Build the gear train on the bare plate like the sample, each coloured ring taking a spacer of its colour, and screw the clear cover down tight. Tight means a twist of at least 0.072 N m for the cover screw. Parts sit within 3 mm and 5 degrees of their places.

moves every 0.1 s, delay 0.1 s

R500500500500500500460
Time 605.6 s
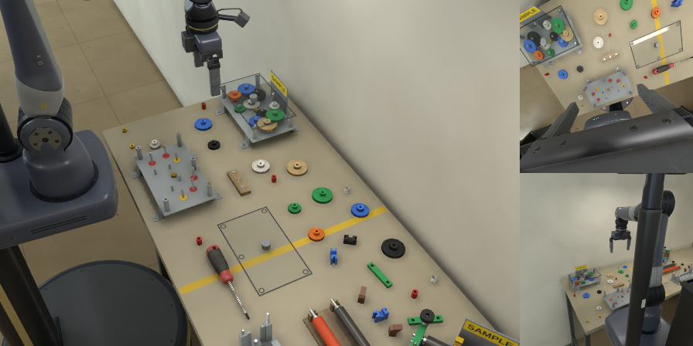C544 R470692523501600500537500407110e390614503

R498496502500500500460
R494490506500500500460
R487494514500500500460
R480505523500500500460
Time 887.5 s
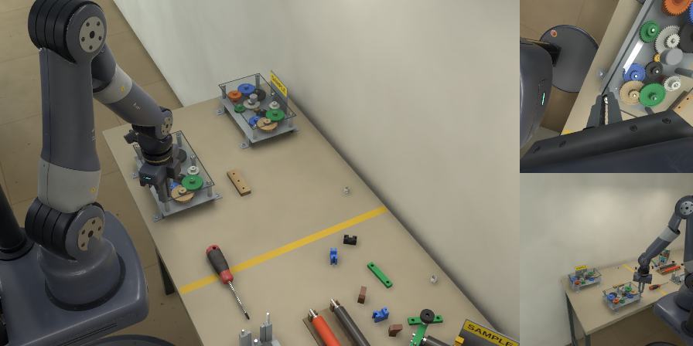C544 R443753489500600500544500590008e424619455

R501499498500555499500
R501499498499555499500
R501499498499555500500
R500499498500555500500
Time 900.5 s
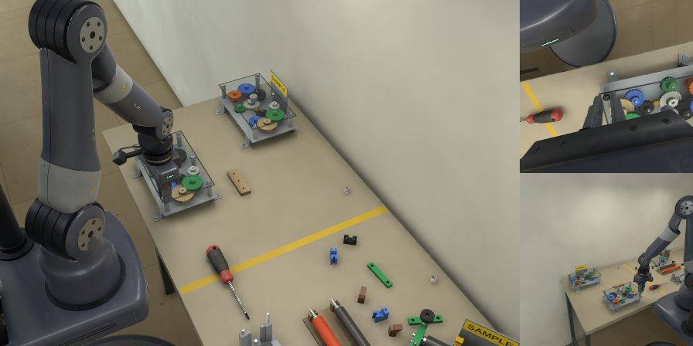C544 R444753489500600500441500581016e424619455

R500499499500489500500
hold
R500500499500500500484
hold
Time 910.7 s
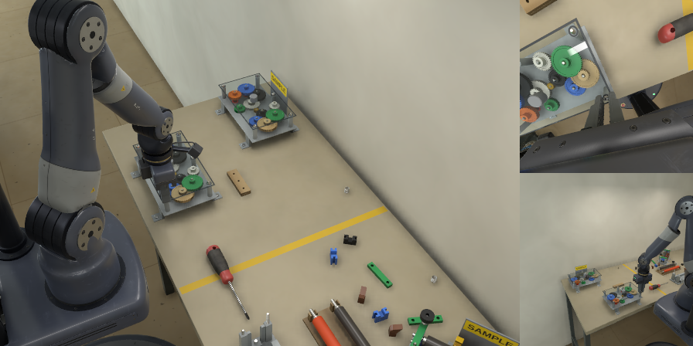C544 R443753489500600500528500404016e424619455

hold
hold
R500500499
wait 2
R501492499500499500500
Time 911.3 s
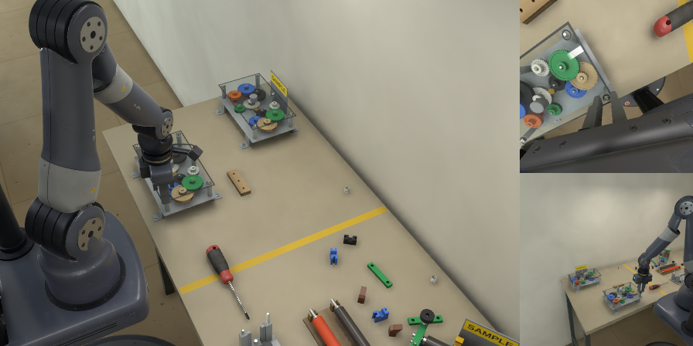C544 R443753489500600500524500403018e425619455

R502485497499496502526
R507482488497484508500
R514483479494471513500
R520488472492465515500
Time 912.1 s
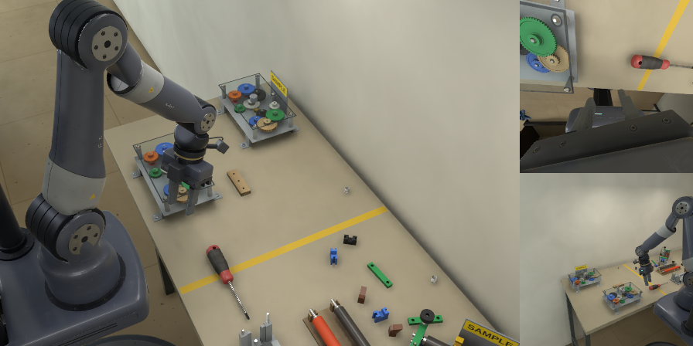C544 R456745472481594471583500444044e433620453

R530512465482463506500
R530516468482463503500
R529520470482463501500
R524521477482463498500
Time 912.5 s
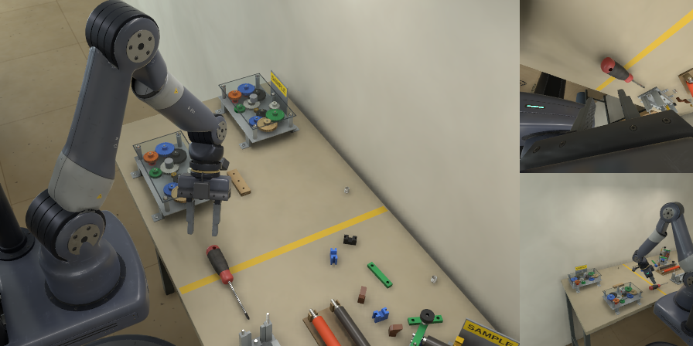C544 R470752457498581441600500496044e443627463

R518520486483464496500
R511516495487472496500
R505511499493482497500
R502505499497491498500
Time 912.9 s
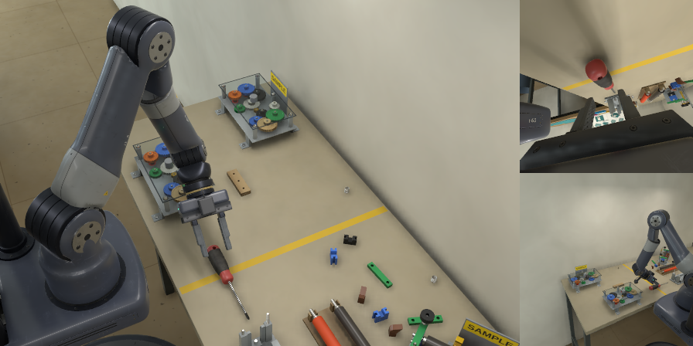C544 R476759452530566431591501540044e447637477

hold
hold
R499503500
R499506500501500500500
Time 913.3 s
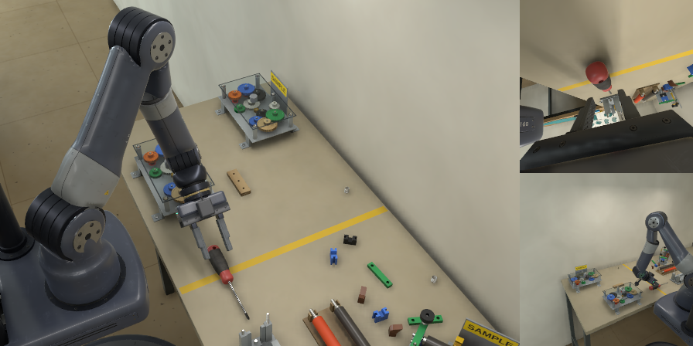C544 R476760452534564431589500545044e447639480

R500510500
R500514499
R500516499
R500515499
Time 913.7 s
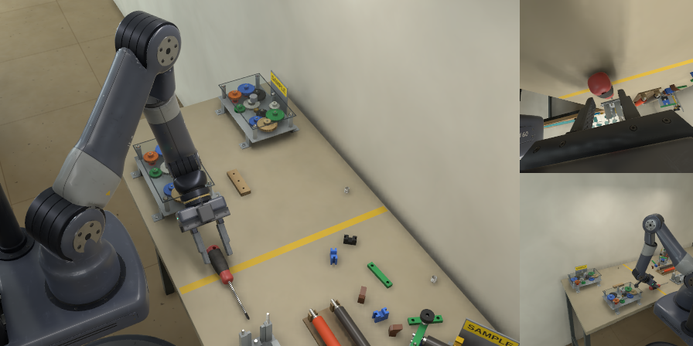C544 R476766452534565432589500545044e449643483

R500511500
R500506500
R499503499
hold
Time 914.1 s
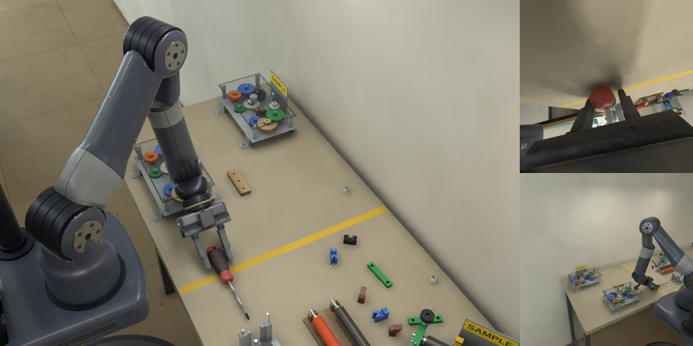C544 R476770452534565432589500545044e451648486

hold
R500499499501500500460
R500499499501500500460
R500499499500500500461
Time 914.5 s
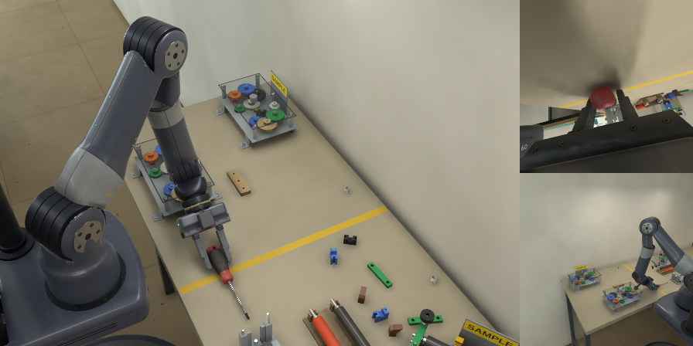C544 R476770452534565432589500545035e451648486

hold
hold
hold
R500488499
R499474500500501500500
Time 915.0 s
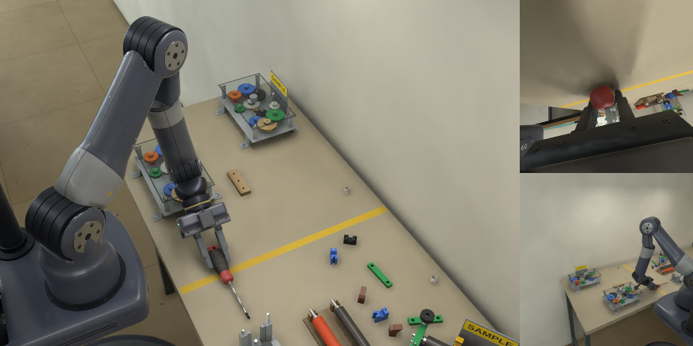C544 R476769452534565432589500545033e451647486

R497459501501503501500
R493450506504505504500
R484450518511510510500
R476454533517515516500
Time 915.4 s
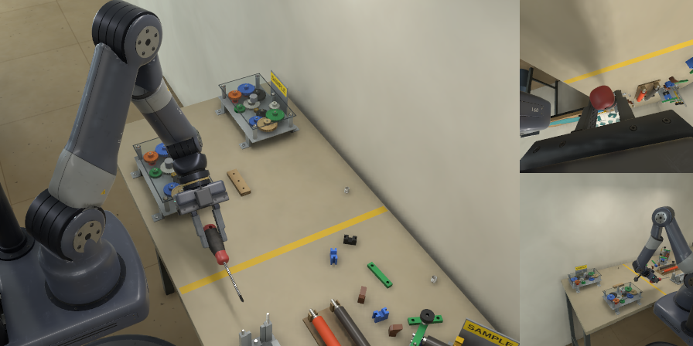C544 R474751455527570434592502540033e442633473

R474459547523514520500
R476465555527511519500
R481466560529507517500
R485465562531504515500
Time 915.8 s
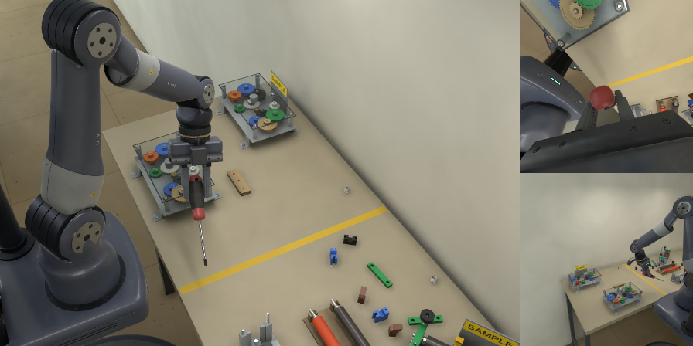C544 R463733476495592462595516526033e430620454

R488463562532502512500
R491460561532500510500
R494457558533498507500
R495454557534497505500
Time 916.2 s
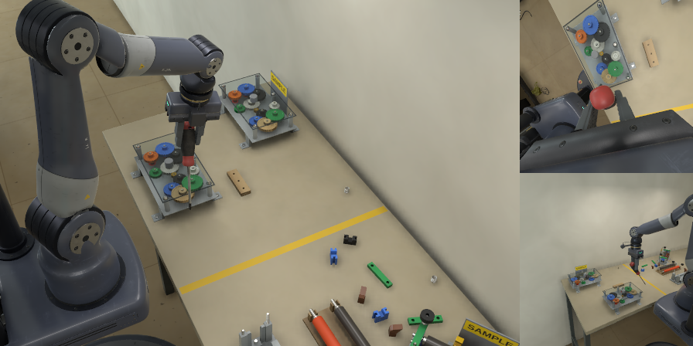C544 R458716503478597508592518533033e424616445

R496456554535496503500
R498464548534496501500
R499494529522498500500
R500525510509499500500
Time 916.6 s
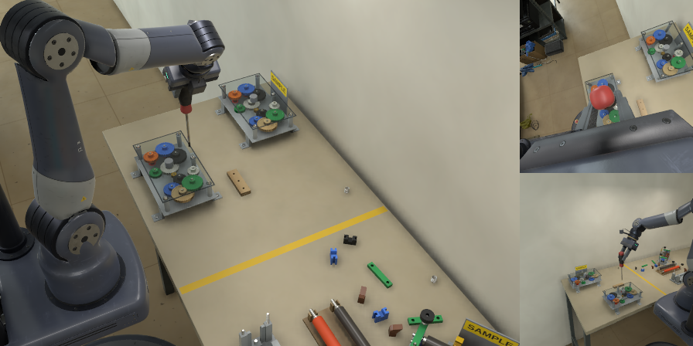C544 R457699524473582551590502544033e420615439

R501530502
R501520500
R501509499
hold
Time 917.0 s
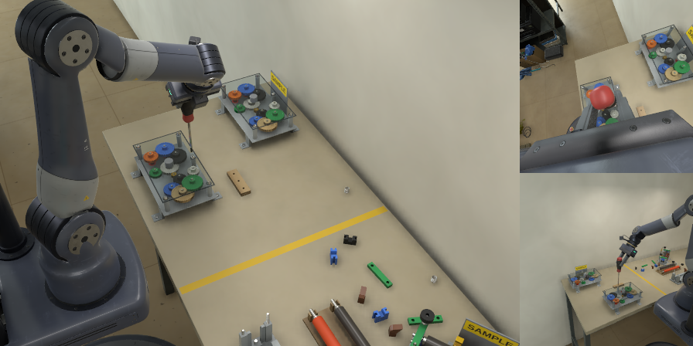C544 R457710526473580554589500545033e424616443

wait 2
R500500499
R501502498
R501504498
R500504499
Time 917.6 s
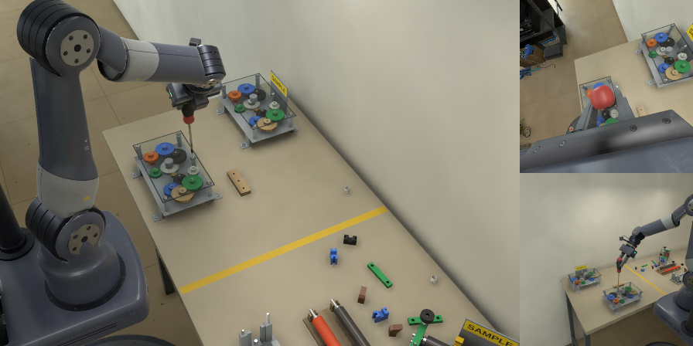C544 R457711526473580554589500545033e424616444

R500504499
R500505499
R500505499
R500504499
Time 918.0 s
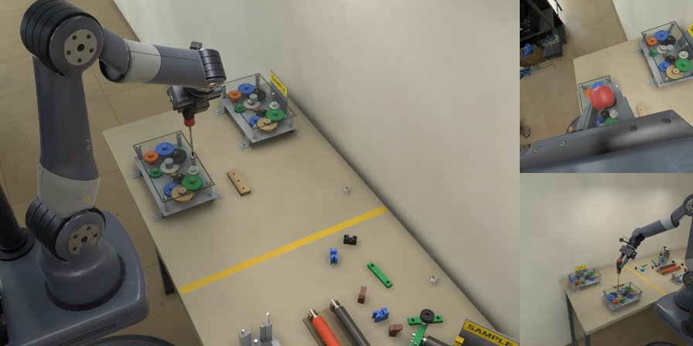C544 R457713526473580554589500545033e425617445

R500503498
R500499499
hold
hold
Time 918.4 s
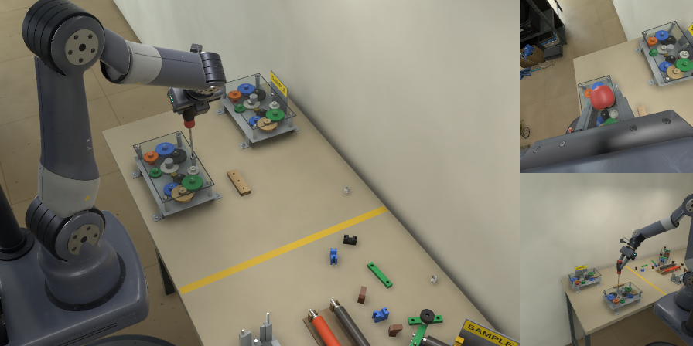C544 R457714526473579554589500545033e426617445

hold
hold
hold
R500501499500506500500
R500502499500512500500
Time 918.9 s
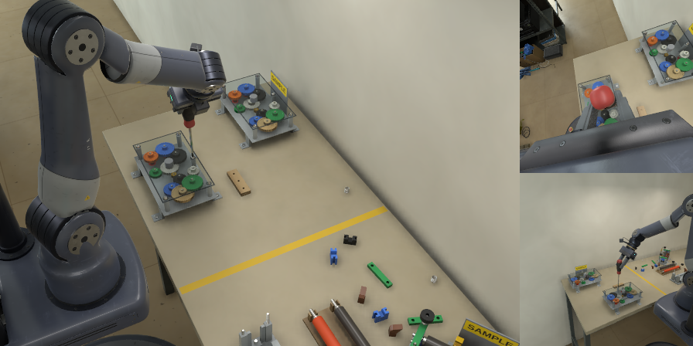C544 R457714526473580554590500544033e426617445

R500502499499514499500
R500502499499514499500
R501502499499514500500
R501502499499513500500
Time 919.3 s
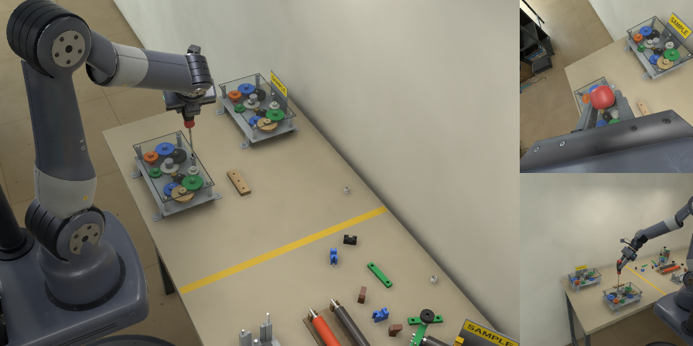C544 R457714526486580559597500524033e422615442

R501502499499513500500
R500502499499514500500
R500502499499514499500
R500502499499513499500
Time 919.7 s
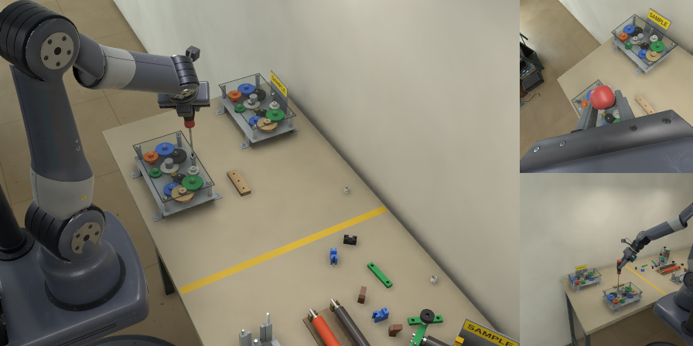C544 R458714526498580560600500503033e418615439

R501502498499514500500
R502502498499514500500
R501503498499514500500
R501503498498514500500
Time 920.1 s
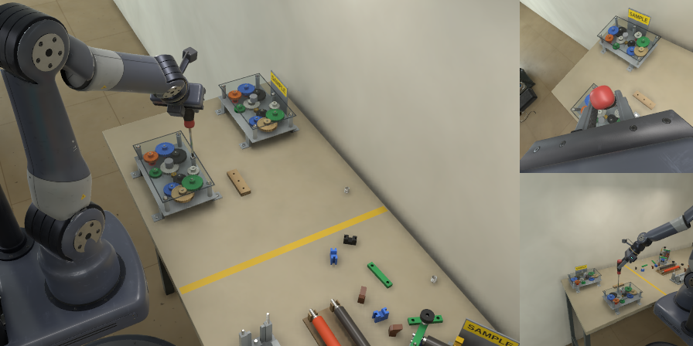C544 R458714526510579560598500482033e415614436

R501503498498513500500
R501503498498513500500
R501503497499514499500
R501503497499514499500
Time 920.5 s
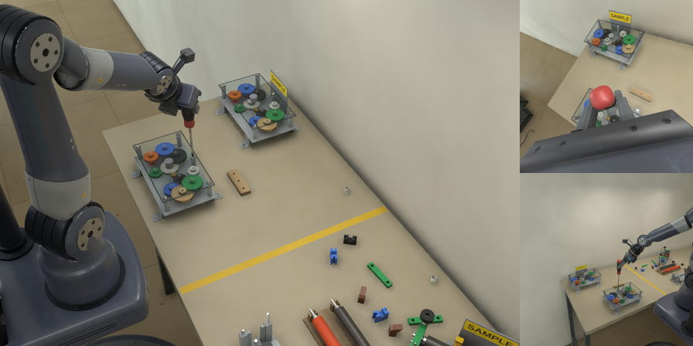C544 R458713526522580556593500463033e413614435

R502503498498514500500
R503503498498514500500
R502502497498514500500
R502502497499514499500
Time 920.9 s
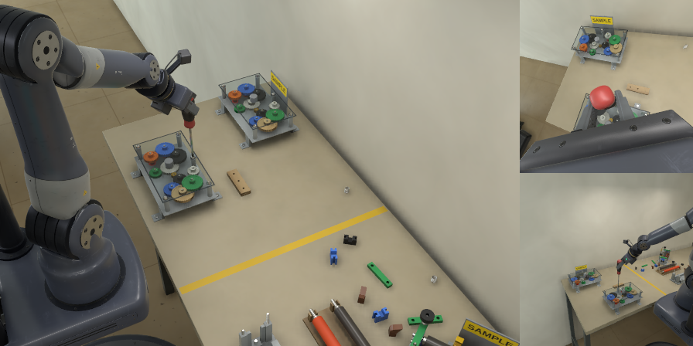C544 R458714526533580551583501444033e413614435

R502502497499514499500
R502501498498514499500
R503501498498514499500
R503501497499514499500
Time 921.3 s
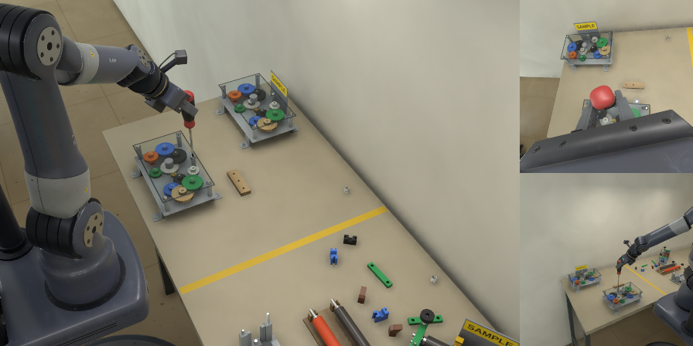C544 R458714526543580543570501429033e413614437

R502501497499515499500
R502501497499514499500
R501499499500497500500
hold
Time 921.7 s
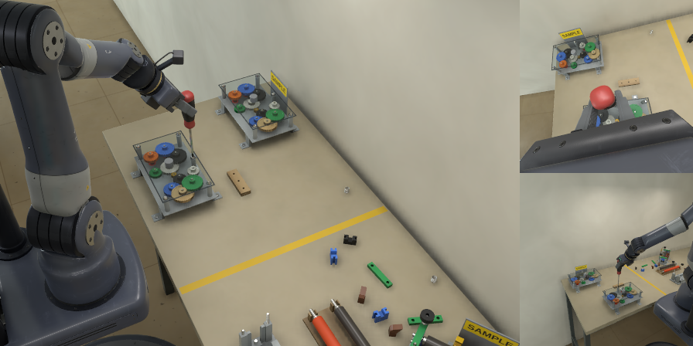C544 R458714525549580535557501418033e413615440

hold
R500500499
hold
R500499499500499500500
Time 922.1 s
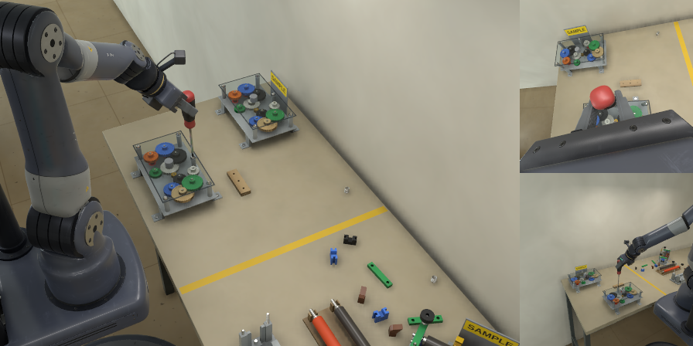C544 R458714525546580538562501422033e413614439

R500499499500497500500
R500496499500495500500
R498488500500493500500
R494480501500492500500
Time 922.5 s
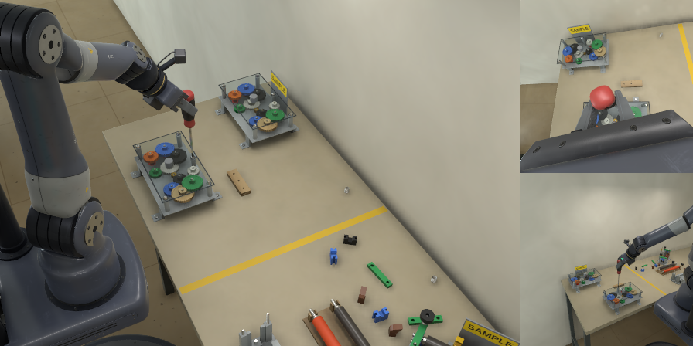C544 R458713525544580540566501425033e412614438

R481475505500489500500
R467475510500486500500
R456481513500484500500
R451490514500483500500
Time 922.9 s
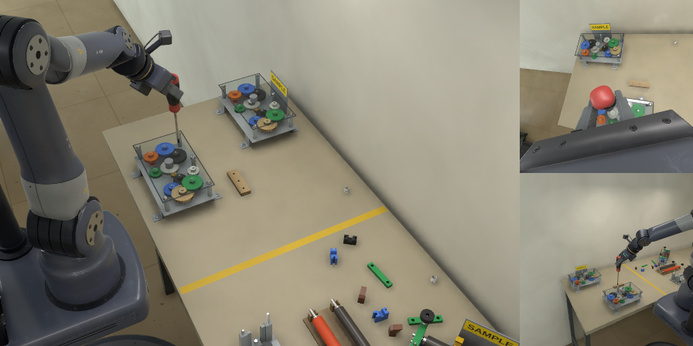C544 R447702529536580548579501438033e410614430

R448498515500483500500
R450507515500484500500
R461515512500484500500
R474520507500485500500
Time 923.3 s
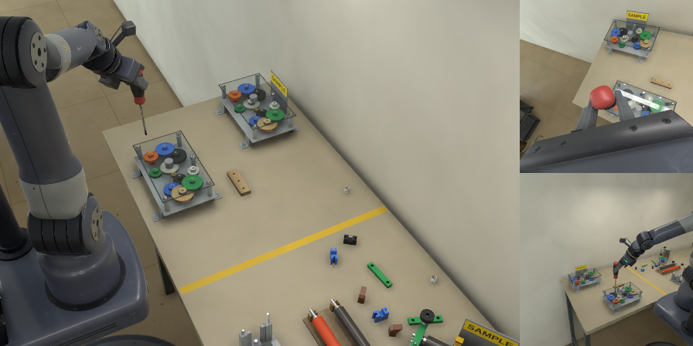C544 R425703535524580555592500460033e410614429

R487519503500489500500
R496514500500494500500
R500506499
hold
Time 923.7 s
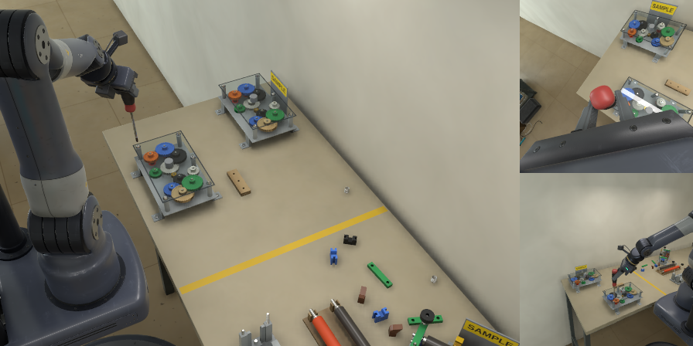C544 R420710537517580558596499473033e410614434

hold
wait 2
R500501500
R500502500
R500503500
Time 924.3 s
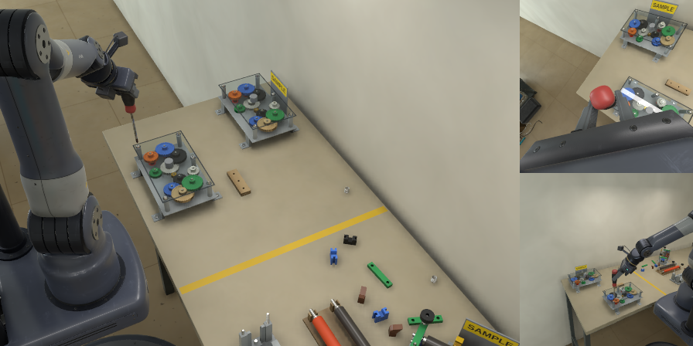C544 R420711537517580558596499473033e410614434

R500504499
R500504499
R500504499
R501505499
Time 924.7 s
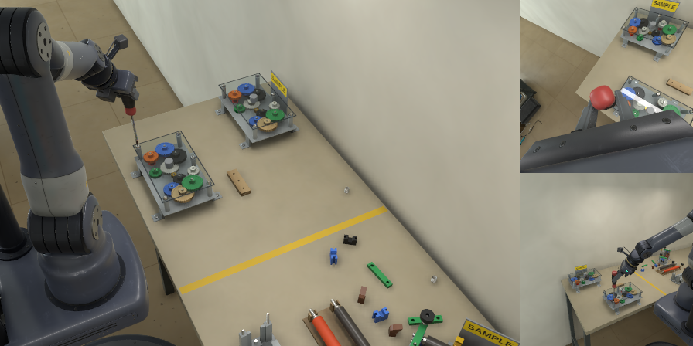C544 R420713537517580558596499473033e410614436

R501505499
hold
R500499499
hold
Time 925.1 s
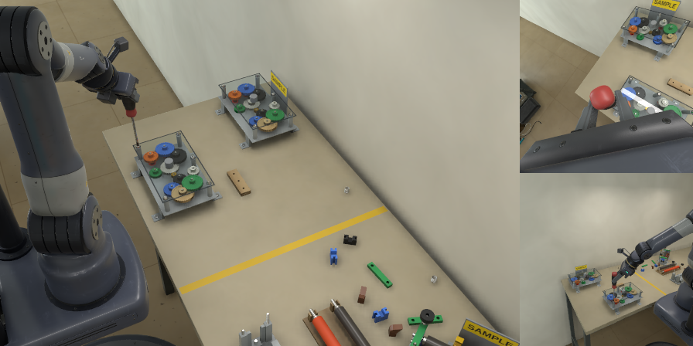C544 R420714537517580558596499473033e410614437

hold
hold
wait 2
R501501499500505501500
R501502499500511501500
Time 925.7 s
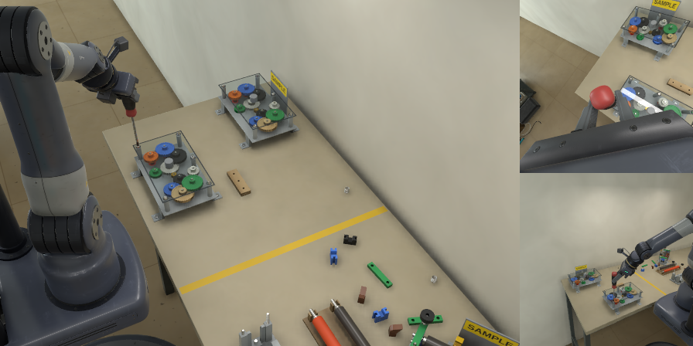C544 R420714537517580558596500472033e410614437

R501501498500514500500
R501501499500514500500
R501501499500514500500
R501501499501514500500
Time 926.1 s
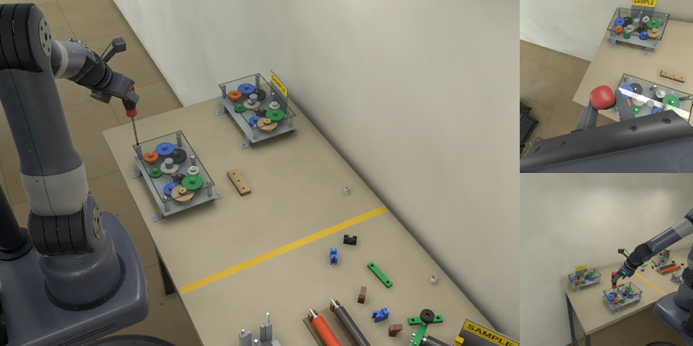C544 R420714537528580553588500453033e409614439

R501501499501514500500
R501501499500514500500
R502501499500514500500
R502501499501514500500
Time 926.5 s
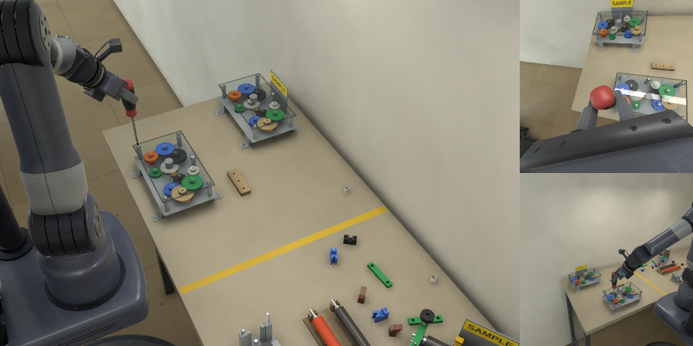C544 R420714537539580546577499436033e407615443

R501501498501515500500
R500499499500496500500
hold
hold
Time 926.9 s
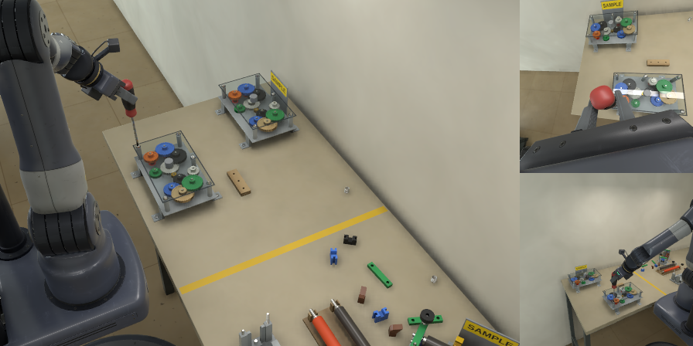C544 R420714537541580544574500433033e407615445

R500500500
hold
hold
R501498499500497500500
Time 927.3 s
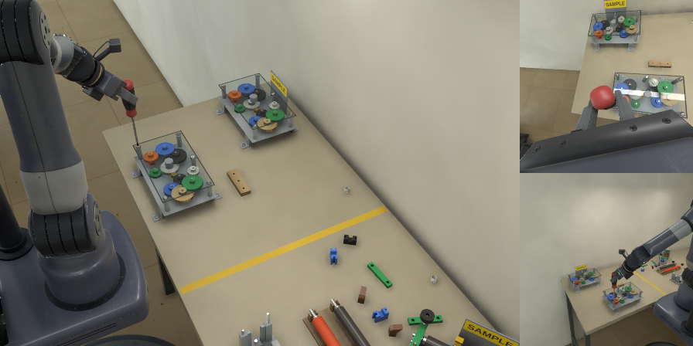C544 R420714537540580544574500433033e407615444

R501496499500494500500
R501492499500495500500
R501488498500493500500
R502486494500484501500
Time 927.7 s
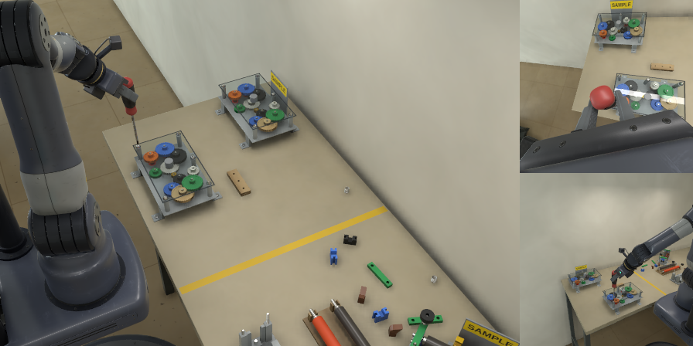C544 R420712537537580547579499439033e408615442

R504486490500477501500
R505487488500475500500
R505490487500477500500
R506492486500479500500
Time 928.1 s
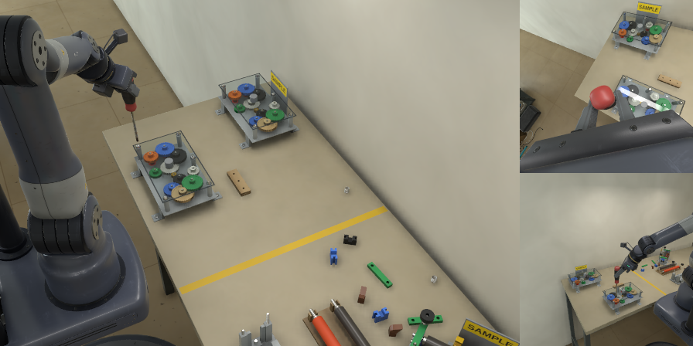C544 R422706533519580557595500468033e410614430

R506493486500479500500
R506494486499479500500
R506495486500479500500
R506495486500478500500
